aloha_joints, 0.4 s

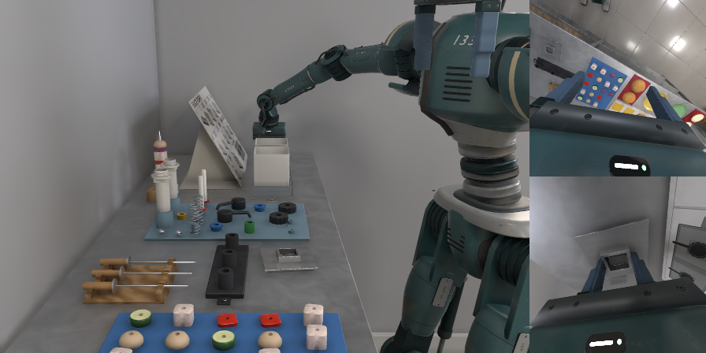R joints 73 80 -119 38 -68 56 -113, 249 -802 904, -10 -23 -97, 93 -36 -1, 45. L joints 149 67 -116 106 119 -112 39, 352 347 1294, 0 0 -100, 0 100 0, 110. Torso joints 492. Base. Camera 763 942 1341, -26 -93 -27, -96 27 0
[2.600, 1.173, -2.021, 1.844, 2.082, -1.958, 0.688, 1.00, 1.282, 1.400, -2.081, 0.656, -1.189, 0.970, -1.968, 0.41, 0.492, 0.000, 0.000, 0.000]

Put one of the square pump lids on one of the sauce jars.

[2.601, 1.176, -2.021, 1.845, 2.081, -1.959, 0.687, 1.00, 1.530, 1.567, -1.985, 0.908, -1.546, 1.148, -1.823, 0.35, 0.492, 0.000, 0.000, 0.000]
